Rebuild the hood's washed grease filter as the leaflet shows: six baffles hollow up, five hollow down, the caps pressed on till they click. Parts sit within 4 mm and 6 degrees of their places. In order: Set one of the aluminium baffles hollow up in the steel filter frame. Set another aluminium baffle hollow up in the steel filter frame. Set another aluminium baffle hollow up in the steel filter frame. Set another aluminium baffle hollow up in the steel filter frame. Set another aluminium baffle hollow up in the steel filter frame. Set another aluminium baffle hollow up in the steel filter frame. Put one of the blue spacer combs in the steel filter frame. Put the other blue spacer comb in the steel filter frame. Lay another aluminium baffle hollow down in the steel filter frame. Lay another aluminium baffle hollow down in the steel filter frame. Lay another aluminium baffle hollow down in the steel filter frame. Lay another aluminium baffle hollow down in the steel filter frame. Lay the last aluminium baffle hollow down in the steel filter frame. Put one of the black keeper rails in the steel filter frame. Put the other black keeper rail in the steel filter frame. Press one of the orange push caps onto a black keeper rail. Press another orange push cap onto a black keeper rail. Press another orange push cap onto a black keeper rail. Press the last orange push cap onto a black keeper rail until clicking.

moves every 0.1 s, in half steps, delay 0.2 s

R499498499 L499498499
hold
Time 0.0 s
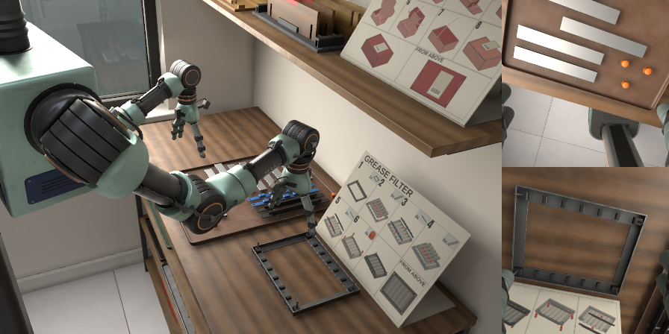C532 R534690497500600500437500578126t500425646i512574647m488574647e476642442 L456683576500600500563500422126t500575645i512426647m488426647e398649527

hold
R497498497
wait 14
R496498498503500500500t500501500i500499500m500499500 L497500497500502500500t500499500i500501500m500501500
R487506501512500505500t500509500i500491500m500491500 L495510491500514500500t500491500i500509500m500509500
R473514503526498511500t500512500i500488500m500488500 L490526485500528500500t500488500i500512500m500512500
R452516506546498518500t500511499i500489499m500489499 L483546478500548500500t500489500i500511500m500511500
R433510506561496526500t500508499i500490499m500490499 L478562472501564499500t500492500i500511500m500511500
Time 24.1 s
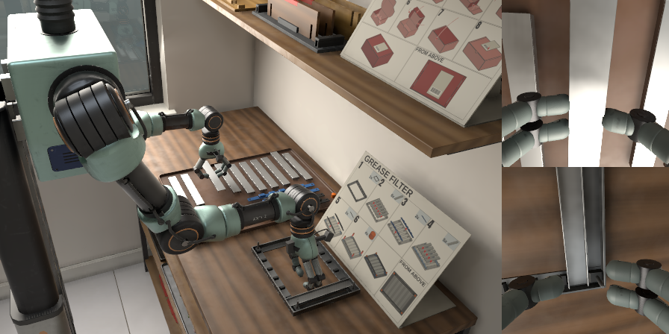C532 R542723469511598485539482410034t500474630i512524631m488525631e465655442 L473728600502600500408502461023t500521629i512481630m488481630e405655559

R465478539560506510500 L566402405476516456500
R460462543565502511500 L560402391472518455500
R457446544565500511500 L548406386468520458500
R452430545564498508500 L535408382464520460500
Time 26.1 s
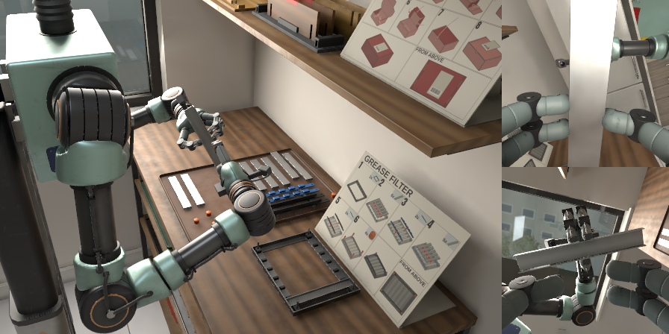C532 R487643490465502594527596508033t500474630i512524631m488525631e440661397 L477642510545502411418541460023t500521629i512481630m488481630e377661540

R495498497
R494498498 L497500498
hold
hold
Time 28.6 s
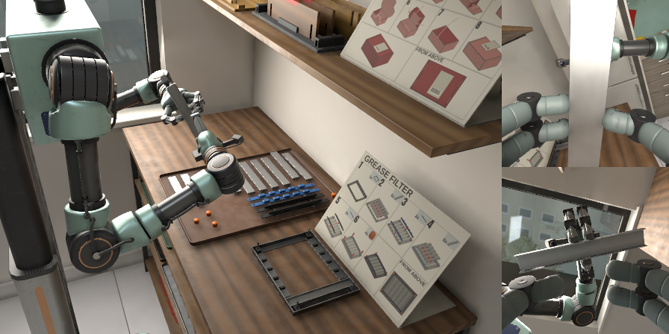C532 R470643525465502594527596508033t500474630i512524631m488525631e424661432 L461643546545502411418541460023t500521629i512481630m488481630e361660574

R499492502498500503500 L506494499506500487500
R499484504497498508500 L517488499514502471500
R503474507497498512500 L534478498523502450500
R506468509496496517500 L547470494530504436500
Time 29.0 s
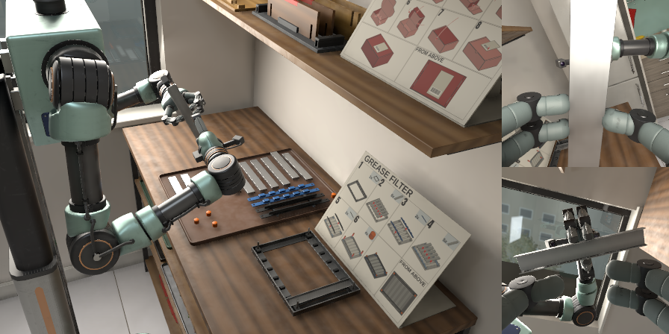C532 R471642524465502594526596507033t500474630i512524631m488525631e424661432 L462642545545502411420544460023t500521629i512481630m488481630e362661574

R507466507495496518500 L550466492533504431500
R507464507494496520500 L551462491534504426500
R503462507492496519500 L548458488535504425500
R498462511494496517500 L542458487532504428500
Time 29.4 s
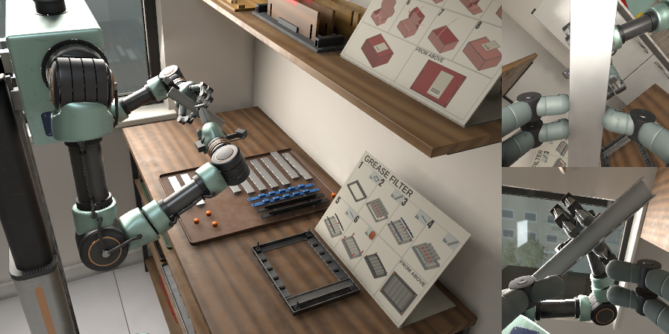C532 R472636526463501593515599505033t500474630i512524631m488525631e428662435 L471637544543501410445580474023t500521629i512481630m488481630e375663570

R494470520496498514500 L532464487525504443500
R489478528496498509500 L523474491517504459500
R486488529 L509486497509502479500
R485494526 L500494500
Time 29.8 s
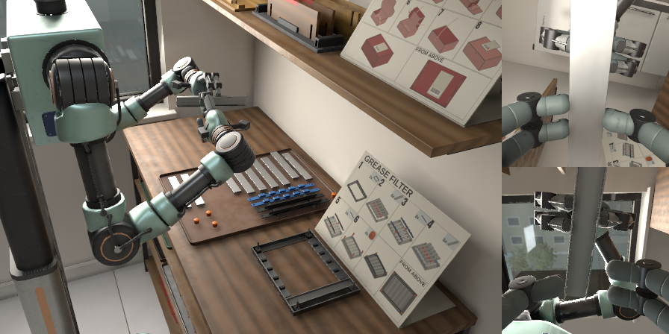C532 R473630529460500592502600501033t500474630i512524631m488525631e432662441 L481629541540500409491599496023t500521629i512481630m488481630e390662566

R490498515500500500500
hold
hold
hold
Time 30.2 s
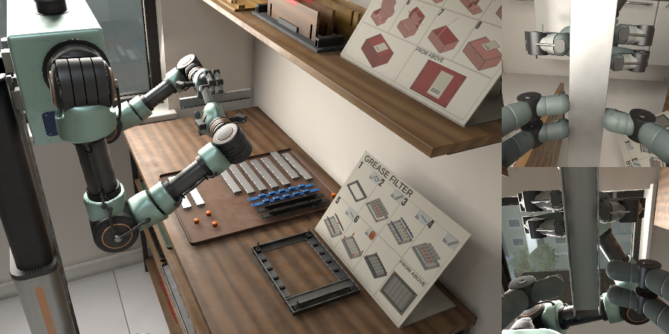C532 R471628534460500592500600500033t500474630i512524631m488525631e429663451 L482628541540500408500600500023t500521629i512481630m488481630e393662565

hold
hold
L499498502
R496500502 L498498503
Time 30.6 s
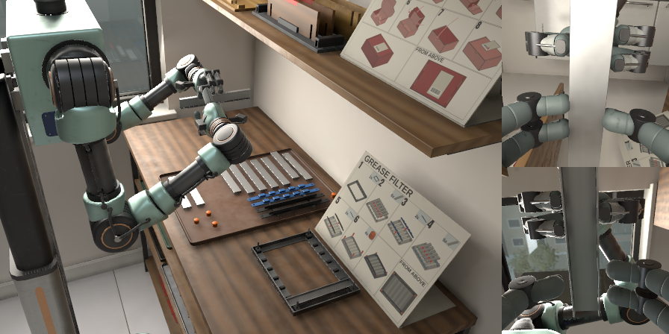C532 R471628534460500592500600500033t500474630i512524631m488525631e429663451 L482628541540500408499600500023t500521629i512481630m488481630e393662565

R497500501 L497498501
hold
hold
R494498506499500502500
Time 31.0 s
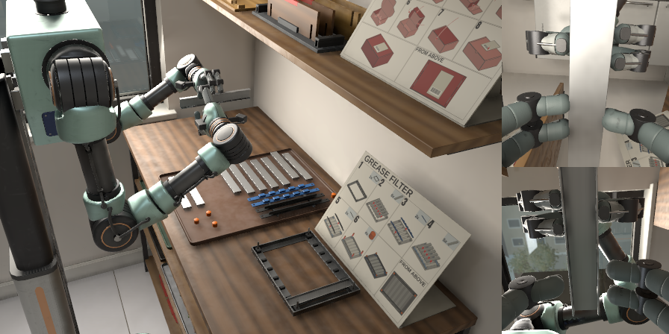C532 R471628534460500592500600500033t500474630i512524631m488525631e429663452 L482628541540500408499600500023t500521629i512481630m488481630e393662566

R490496515
R489496521
R489496521
R491498513
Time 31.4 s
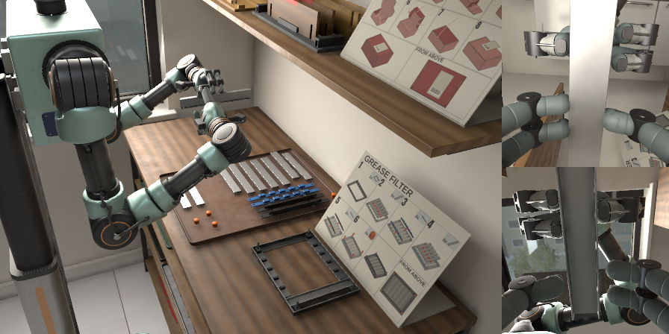C532 R470628536460500592499600499033t500474630i512524631m488525631e428663455 L482628541540500408499600500023t500521629i512481630m488481630e393662566

hold
hold
hold
hold
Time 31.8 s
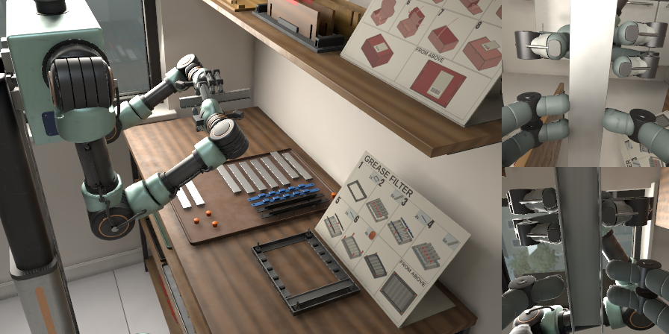C532 R469628539460500592499600499033t500474630i512524631m488525631e425663460 L482628542540500408499600500023t500521629i512481630m488481630e393662566

Rt500504500i500496500m500496500
Rt500505500i500495500m500495500
Ri500495500m500495500
Rt500503500i500495500m500495500
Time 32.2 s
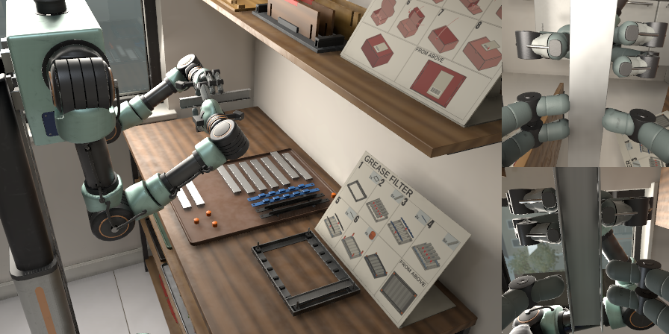C532 R469628539460500592499600499030t500476630i512523631m488523631e426663460 L482628541540500408499600500023t500521629i512481630m488481630e393662566

Rt500498499i500499499m500499499
Rt500502498i500497498m500498498
Rt500506496i500495497m500496497
Rt500508496i500494497m500494497
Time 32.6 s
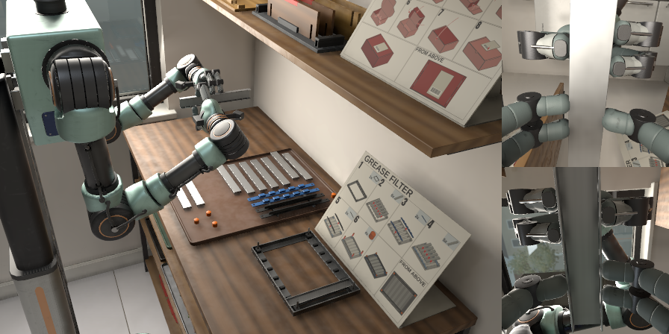C532 R469628539460500592499600499026t500477630i512520631m488520631e426663460 L482628541540500408499600500023t500521629i512481630m488481630e393662566

Rm500495498
Rt500507497i500493497m500494498
Ri500493498
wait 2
Lt500497499i500503499m500503499
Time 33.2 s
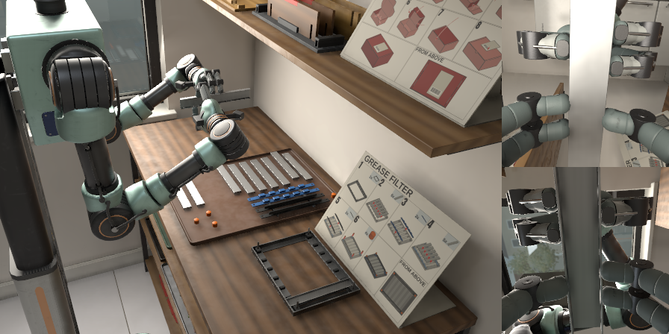C532 R469628539460500592499600499023t500479628i512519630m488519630e426663460 L482628541540500408499600500023t500521629i512481630m488481630e393662566

Lt500501500i500501500m500501500
Lt500502500i500499500m500499500
Lt500502500i500497500m500497500
Lt500503500i500496500m500496500
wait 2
Li500499500m500499500
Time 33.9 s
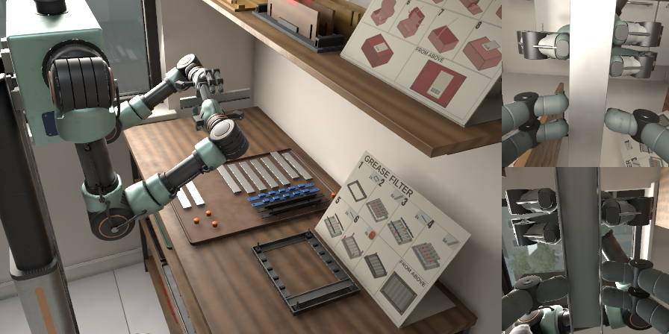C532 R469628539460500592499600499023t500479628i512519630m488519630e426663460 L482628541540500408499600500029t500524629i512478631m488478630e393662566

Li500499500m500499500
hold
L497498501
L496498502t500499500
R498498496 L492498512
R501500491 L486500529
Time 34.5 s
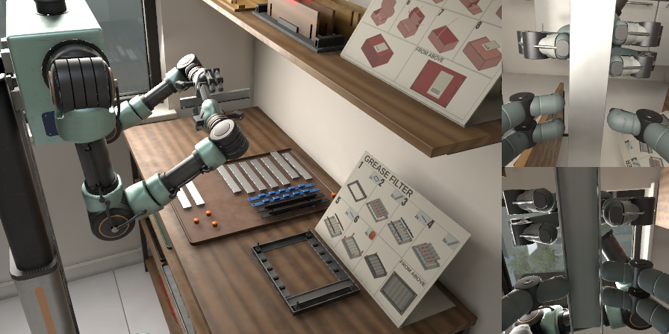C532 R469628539460500592499600499023t500479628i512519630m488519630e426663460 L482628542540500408499600500033t500526629i512476631m488476630e393662566

R514516493494504498500 L492514542503496507500
R536546500485508493500 L509538549507490519500
R561578506474514488500i500492496 L532566550510482533500
R583608508463518483500 L554594549514474545500
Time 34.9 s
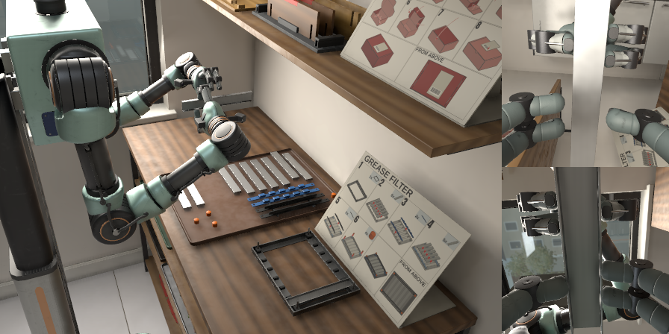C532 R471631538461503592500600496023t500479628i512519630m488519630e427663457 L481630548541503409496600501032t500525629i512476631m488476630e390661573

R590622504457520482500 L559608548515470550500
R591632495454520479500 L554616552516466553500
R585628484454516479500 L543614554516466553500
R580626473451514480500 L532614557518466552500
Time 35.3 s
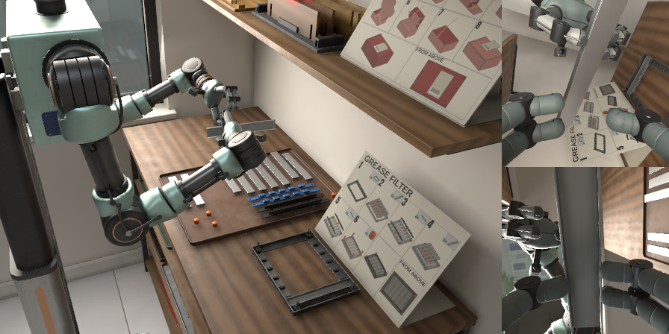C532 R489655539475532591509595470023t500479629i512519630m488519630e434663456 L492651559552526419463593506032t500525629i512476631m488476630e391660578

R577622462449510479500 L523612560519466551500
R573616450449508479500 L515606562518464550500
R571610439448506481500 L506604564519464548500
R565602430447504482500 L499600564520464546500
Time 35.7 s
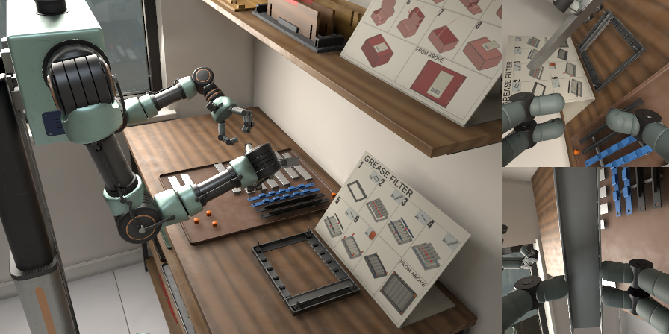C532 R509685531490567573519574435023t500479629i512519630m488519630e443661457 L499679574554559440427569502032t500525629i512476631m488476630e396659578

R560594422447500482500 L491596566521464545500
R557588413446496484500 L482592567522464543500
R554578406445494486500 L475584567525464542500
R551566400444494487500 L469578566525466542500
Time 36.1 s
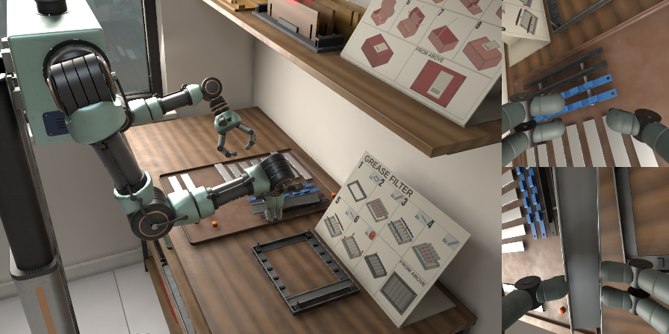C532 R521704517498588548525547415023t500479629i512519630m488519630e448660457 L499698587545579459411545490032t500525629i512476631m488476630e399658578

R546554396446492488500 L465568565527466539500
R543544394444488490500 L460562565528468537500
R538538398448488492500 L458554561529470533500
R532534411454490494500 L462540554525474528500
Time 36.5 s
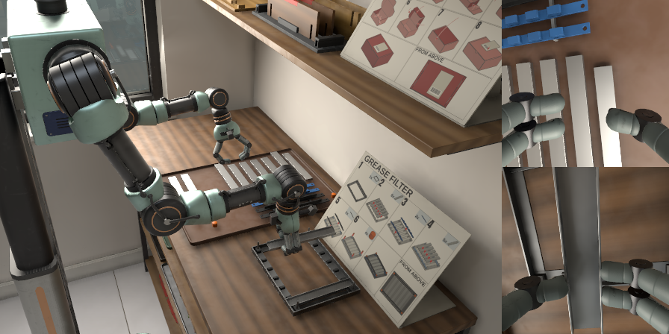C532 R532719495504599510533509406023t500479629i512519630m488519630e455658458 L492715602526595484406521473032t500525629i512476631m488476630e404657578

R521538435466492497500 L470528538520482520500
R508546465481494497500 L484512521512490510500
R502548487
R497538498 L497498501
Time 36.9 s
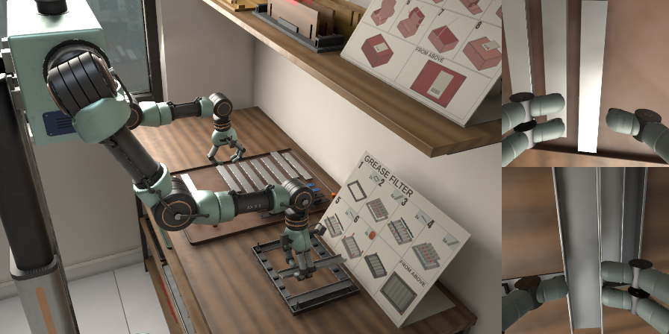C532 R538727478507598482540481410023t500479629i512519630m488519630e460655460 L485723612509600503409510460032t500525629i512476631m488476630e407656578

R497520501
hold
hold
hold
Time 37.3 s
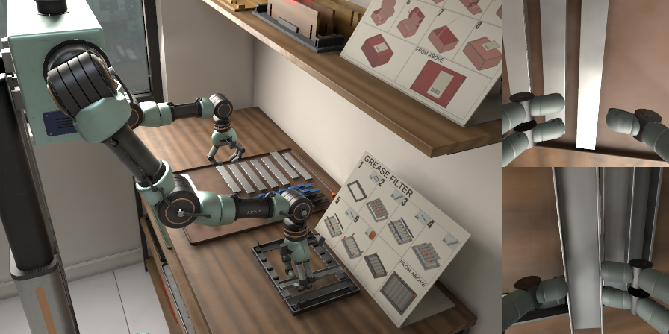C532 R538734477508598481540479411023t500479629i512519630m488519630e462654461 L485723613509600504409510460032t500525629i512476631m488476630e407656577

hold
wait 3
R498504499 L497522498
R500510500501502498500 L495546497499500502500
R499512502500502500500 L495562497
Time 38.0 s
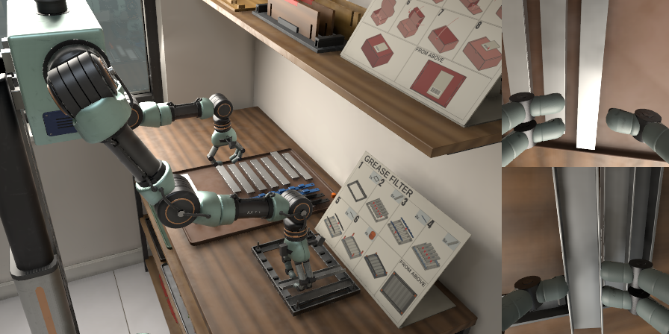C532 R538734477508598481540479411023t500479629i512519630m488519630e462654461 L485724613509600504409510460032t500525629i512476631m488476630e407656577

R499512502499500502500 L497560498
R502508501 L497546498
R503504502 L495530497
R503502502502500497500 L491512496500500500500
